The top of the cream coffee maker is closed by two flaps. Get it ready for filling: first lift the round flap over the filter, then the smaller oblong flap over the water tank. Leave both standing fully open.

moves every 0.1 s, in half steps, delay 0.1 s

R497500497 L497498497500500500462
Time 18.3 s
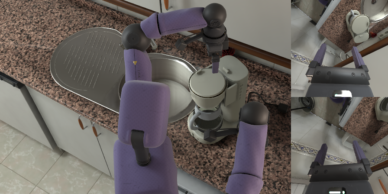C553 R542749384500600500492500600068e523713332 L528747465500600500492500600068e472712460

L493508504504504499500
L487522513512510497500
L479538527520516496500
L472554539528524496500
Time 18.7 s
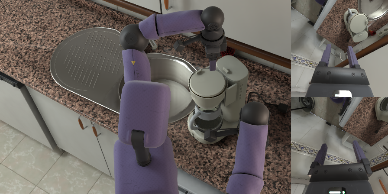C553 R542749384500600500492500600068e523713332 L526751467501600506497494600035e471713462

R495498497 L469562546532528497500
L473560545534528496500
L477558544534530498500e467526509
L477558544535532502500
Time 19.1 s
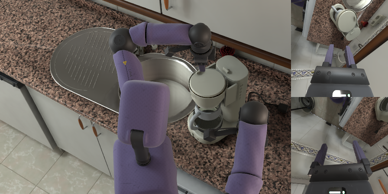C553 R542749384500600500492500600068e523713332 L521764478508596528517471594030e462721467

L481554543535532502500
L485552542533534503500
L485548542534536505500
L486546540532538507500
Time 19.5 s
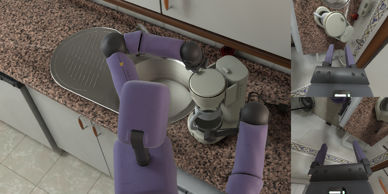C553 R542749384500600500492500600068e523713332 L518777488517586549540449576030e455725467

L490544539531538510500
L492542537531538511500
L493540534531540511500
L493538532529540512500
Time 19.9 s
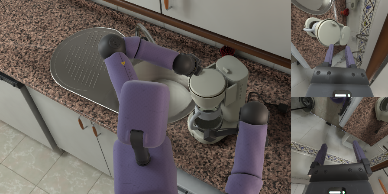C553 R542749384500600500492500600068e523713332 L517787497528574561563438547030e453727467

L490538531530540514500
L488536529530540514500
L488536527532538513500
L489534525532536515500
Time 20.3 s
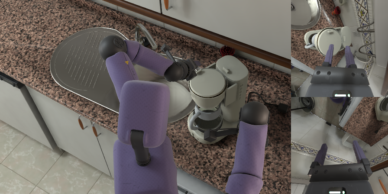C553 R542749384500600500492500600068e523713332 L516796504541564565579439511030e453730468

L493530522532538515500
L492528520534538515500
L494528518534538515500
L495524515534538515500
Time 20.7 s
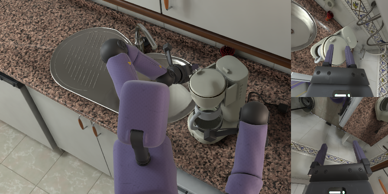C553 R542749384500600500492500600068e523713332 L514804510553552566583451473030e452736471

L497522513534536515500
L498520511532536515500
L500520510532538515500
L502518510532538515500
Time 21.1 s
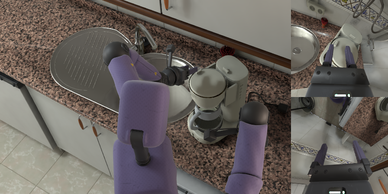C553 R542749384500600500492500600068e523713332 L514809513566543561574472440030e453741473

L502516508532536513500
L501514504527532512500
L500510502521524510500
L498506500514516507500
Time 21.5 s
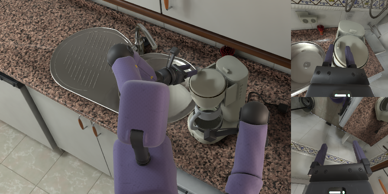C553 R542749384500600500492500600068e523713332 L515813516577538551557494418030e456746475

L498502498507508505500
hold
hold
hold
hold
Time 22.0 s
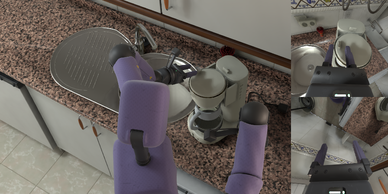C553 R542749384500600500492500600068e523713332 L515814516578538549553500415030e457747476

L497496497
hold
L497496495
hold
hold
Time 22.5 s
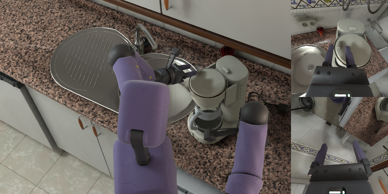C553 R542749384500600500492500600068e523713332 L515814516578538549553500415030e457746475

hold
L514510507502500500500
L530524514
L530528514
L521524512
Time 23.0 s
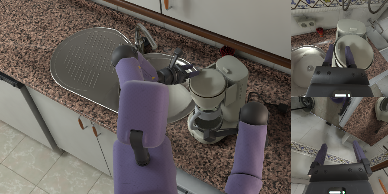C553 R542749384500600500492500600068e524713332 L519817518579537549553500415030e460750477

L512514506
L504504499
hold
L497498497
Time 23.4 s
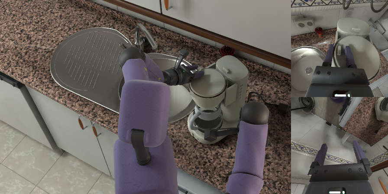C553 R542749384500600500492500600068e523713332 L522821520579537549553500415030e464753478

hold
L499498496500500500470
L499498496
hold
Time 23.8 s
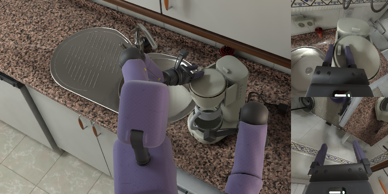C553 R542749384500600500492500600068e523713332 L522821520579537549553500415030e464754478

hold
hold
hold
L497494497504500501500
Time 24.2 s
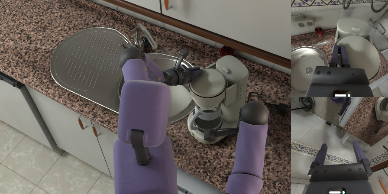C553 R542749384500600500492500600068e523713332 L522821520578537549553500415007e464754478

L497486495509500504500
L497482495512500508500
L497482495512500506500
L497488495507500505500
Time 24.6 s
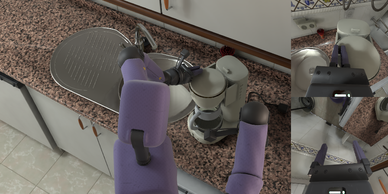C553 R542749384500600500492500600068e523713332 L523819520577537552553507416007e463752478

hold
L497496497
hold
hold
L498484492510500506500
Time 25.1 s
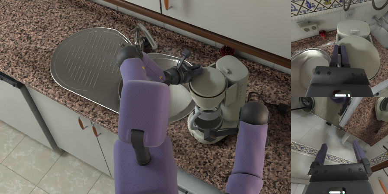C553 R542749384500600500492500600068e523713332 L523817519576537553553511416007e462751477

L500470490521500514500
L503464487528502516500
L504460483531502518500
L506462480531502518500
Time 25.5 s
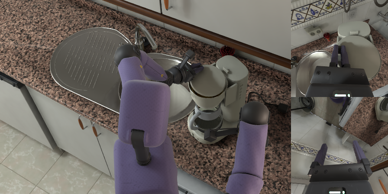C553 R542749384500600500492500600068e523713332 L524813518573536558551527419007e460748477

L506466480526502515500
L505474485519502510500
L501484487513500505513
L498490492
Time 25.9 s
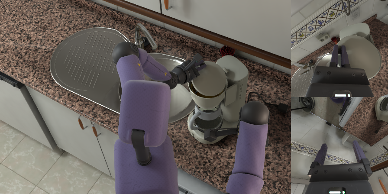C553 R542749384500600500492500600068e523713332 L525806515569533565546549426007e459745476

L497496497502502500500
hold
L494498493
L478496482497502497500
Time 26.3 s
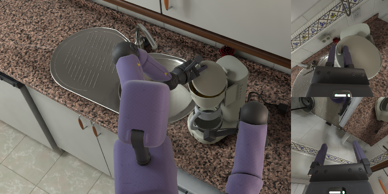C553 R542749384500600500492500600068e523713332 L525805515568532566546551427020e460745476

L456492477496502493500e473488490
L441482493493504487500
L436480514488504482500
L447508530483504477500
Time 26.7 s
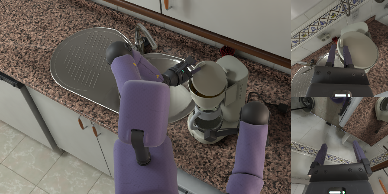C553 R542749384500600500492500600068e523713332 L517803512571530563547546425020e454741473

L469538536480504474500
L501550522479502478500
L527548502480502482528
L538526475482500485500
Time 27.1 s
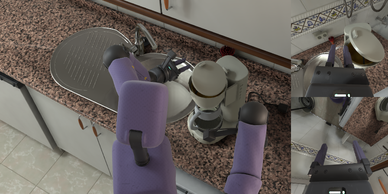C553 R542749384500600500492500600068e524713332 L511809519578526557551526418020e454747475

L535502453485498489500
L530484442486500491500
L529472438488500492500
L532472440490500494500
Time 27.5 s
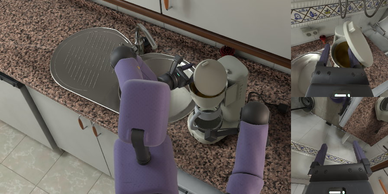C553 R542749384500600500492500600068e523713331 L519812511580526554553511416048e457749476

L534478443492502493500
L532484450493502495500
L525490457493500495500
L516494470
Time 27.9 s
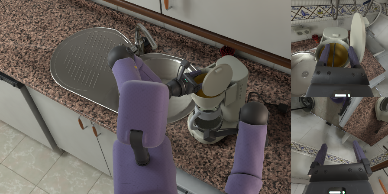C553 R542749384500600500492500600068e524713332 L526807499582526552553503415048e456748476

L508496480
L503498487
L497500497
L494504518
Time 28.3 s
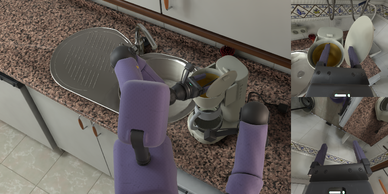C553 R542749384500600500492500600068e523713332 L529807495582526552553501415048e458749476

L495510540
L511516557
L532522569
L554528568
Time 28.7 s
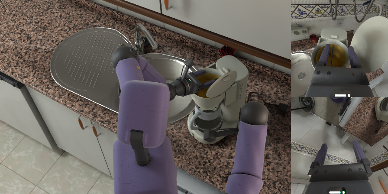C553 R542749384500600500492500600068e524713332 L530809503582526551553501415048e460751477

L564530557
L549520536
L526510517
L509502502
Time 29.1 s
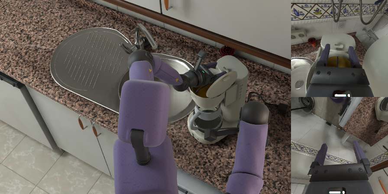C553 R543749385500600500492500600068e523713332 L543815516582526551553501415048e471759479

hold
hold
L498498498
L502500500
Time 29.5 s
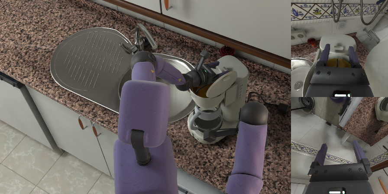C553 R542749384500600500492500600068e523713331 L544816517582525551553501415048e472760479

L512506506500500498500
L519512510
L516516509
L510516506
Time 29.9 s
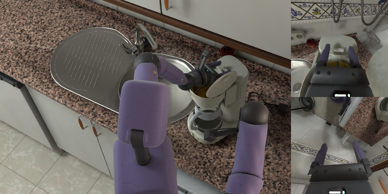C553 R542749384500600500492500600068e523713332 L547818519582525551553500415048e476762479

L504510501
L500504498
L497500497
hold
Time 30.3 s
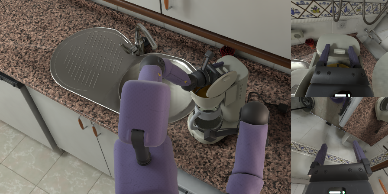C553 R542749384500600500492500600068e523713332 L549821520582525551553500415048e479765478

hold
L497498497500500500460
L497498497500500500460
L497498497500500500460
L497498497502500498466
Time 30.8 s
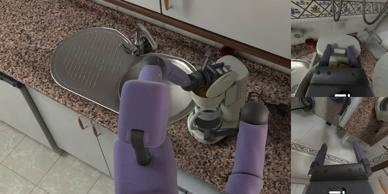C553 R542749384500600500492500600068e523713332 L549821520582525551553500415034e479765478

hold
hold
hold
L498494498505500493500
L498490498508500488500
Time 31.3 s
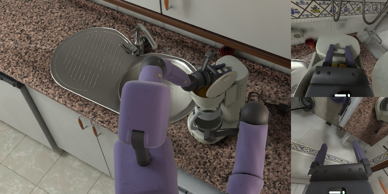C553 R542749384500600500492500600068e523713332 L549821520582525551553500415029e479765478

L498486498511498483500
L498482498514500479500
L498486498512500481500
L498488498509500486500
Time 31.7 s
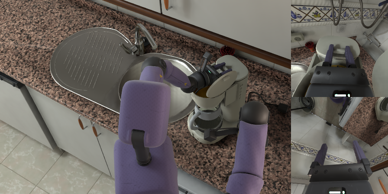C553 R542749384500600500492500600068e523712332 L549819520584516553553500415030e480766478

L497492497
hold
hold
hold
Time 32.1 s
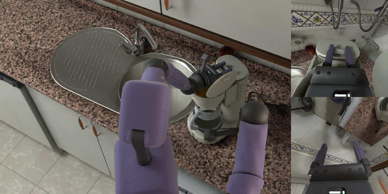C553 R542749384500600500492500600068e523712332 L549818520584510553553500415029e481767477

L500488500499500504500
L502480502494500512500
L505476503491500514500
L505476505491500514500
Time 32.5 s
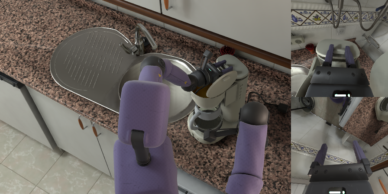C553 R542749384500600500492500600068e523713332 L550816521583517552553500415030e479765478

L505480503492500512500
L502486502496500509510
L500490500
L498492498500500500500
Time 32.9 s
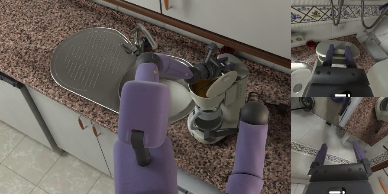C553 R542749384500600500492500600068e523713332 L551813522581528551553500415029e476761479

hold
L496496493
L484492485
L472488477
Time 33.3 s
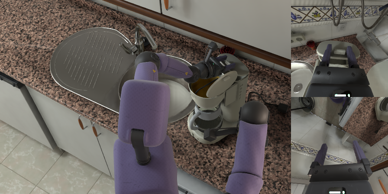C553 R542749385500600500492500600068e523713332 L551813522581528551553500415040e475761479

L463488473
L459494472
L464516477498500502500
L478536484499502504500
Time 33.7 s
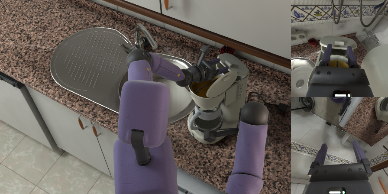C553 R542749384500600500492500600068e523713332 L543812517581528551553500415040e469757479

L506538499506508509500
L527530512514514515507
L534504513520518516500
L530480506524520515516
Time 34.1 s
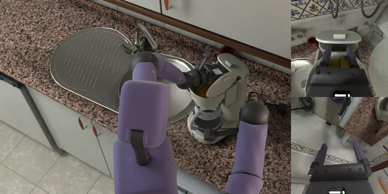C553 R542749384500600500492500600068e524713332 L546819518582532547546510412041e474760479

L522472499524520515500
L517472494523520513508
L517476494523522513500
L522482497525522513504
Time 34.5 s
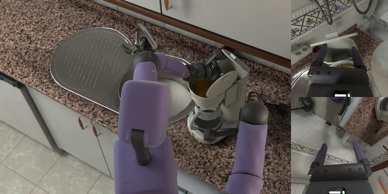C553 R542749384500600500492500600068e523713331 L551814519586533539530531410064e474760479

L525486501525522511500
L526486505525522511500
L524490507525520511500
L523492509525520511500
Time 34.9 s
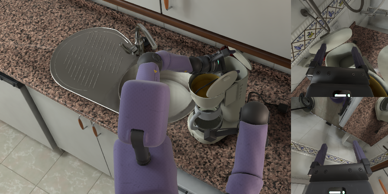C553 R542749384500600500492500600068e523713332 L557812520589534531511550414068e477761479

L519496510525520509500
L516500509525520509500e551514491
L511502504518514506500
L508496500511508504500
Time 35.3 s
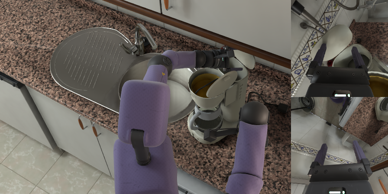C553 R542749384500600500492500600068e523713331 L562812524590536524495565424068e485764477

L501498496504504501500
L495498495
L477496497499496494500
L452494498495492487500
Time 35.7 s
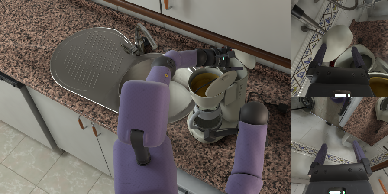C553 R542749384500600500492500600068e523713332 L562812524591535523493567426068e488765477

L425488494491486479500
L407482488490482472500
L401478479491482469500
L402476475491480469500
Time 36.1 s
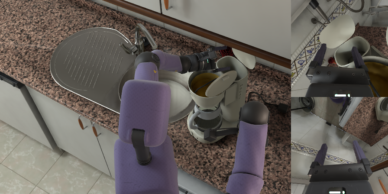C553 R542749384500600500492500600068e523712331 L546809524592521532513561422068e475761479

L405476470489480470500
L413476466490482472500
L428478469492484475500
L443482476493486479500
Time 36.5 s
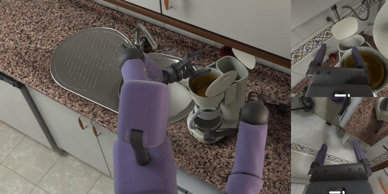C553 R542749384500600500492500600068e524713332 L526804517589504545537550422068e464754478

L468490485495492487500
hold
L497498497
hold
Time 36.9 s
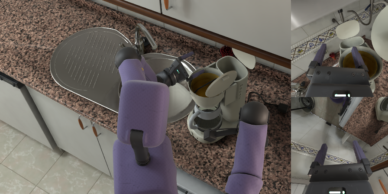C553 R542749384500600500492500600068e524713332 L520803515587499549545545422068e461752477

hold
hold
hold
hold
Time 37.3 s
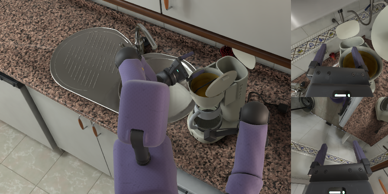C553 R542749384500600500492500600068e524713332 L520803515587498549544545422068e461752477

hold
hold
hold
hold
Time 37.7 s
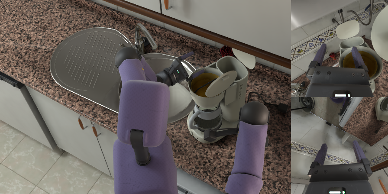C553 R542749384500600500492500600068e524713332 L520803515587499549544545422068e461752477

done
